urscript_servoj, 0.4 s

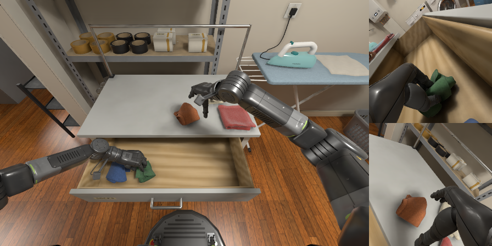R joints 61 33 -58 105 44 -68 32, 536 -58 960, 15 9 -98, 85 49 18, 96, tips 16 -12 123, 21 104 125, 4 106 125, -13 107 121, -28 104 103. L joints 45 54 -82 82 127 -45 -99, 366 215 689, 0 -20 -98, 1 98 -20, 10, tips 21 -28 126, 21 -54 127, 3 -52 127, -12 -49 121, -28 -51 110. Torso joints 301. Base. Head 0 49. Camera 87 1 1387, 63 0 -77, 0 -100 0
servoj([1.0673, 0.5714, -1.0172, 1.8357, 0.7600, -1.1854, 0.5645]) # right
rq_move(0) # right
set_thumb([0.016, -0.012, 0.123]) # right
set_index([0.021, 0.104, 0.125]) # right
set_middle([0.004, 0.106, 0.125]) # right
set_ring([-0.013, 0.107, 0.121]) # right
set_little([-0.028, 0.104, 0.103]) # right
servoj([0.7814, 0.9493, -1.4251, 1.4354, 2.2198, -0.7878, -1.7293]) # left
rq_move(229) # left
set_thumb([0.021, -0.028, 0.126]) # left
set_index([0.021, -0.054, 0.127]) # left
set_middle([0.003, -0.052, 0.127]) # left
set_ring([-0.012, -0.049, 0.121]) # left
set_little([-0.028, -0.051, 0.110]) # left
set_torso([0.301])
set_base([0.000, 0.000, 0.0000])
set_head([-0.0014, 0.8486])

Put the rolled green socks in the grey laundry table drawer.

set_thumb([0.015, -0.012, 0.124]) # right
set_index([0.021, 0.106, 0.125]) # right
set_little([-0.028, 0.104, 0.102]) # right
servoj([0.7609, 0.9603, -1.3979, 1.4089, 2.2545, -0.8223, -1.7781]) # left
rq_move(108) # left
set_thumb([0.014, -0.011, 0.124]) # left
set_index([0.020, -0.085, 0.123]) # left
set_middle([0.004, -0.080, 0.126]) # left
set_ring([-0.012, -0.081, 0.121]) # left
set_little([-0.028, -0.081, 0.110]) # left
set_base([0.000, 0.000, 0.0001])
